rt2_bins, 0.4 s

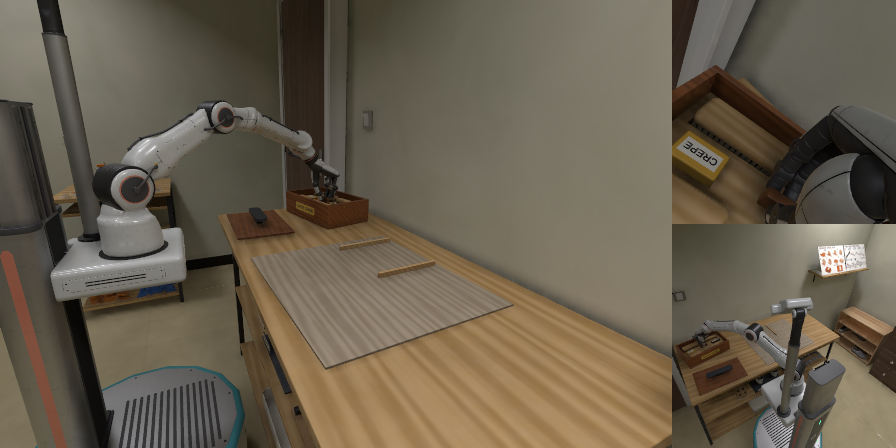R 805 405 92, 1 2 -100, 98 21 2, 8, tips 20 51 176, 32 81 178, 8 81 177, -15 61 80, -31 59 72. Base. Camera 206 -1053 440, 40 87 -29, 91 -41 1

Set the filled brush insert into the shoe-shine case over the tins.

0 128 127 127 128 128 128 255 128 128 128 128 128 128 128 128 128 128 128 128 128 128 128 128 128 128
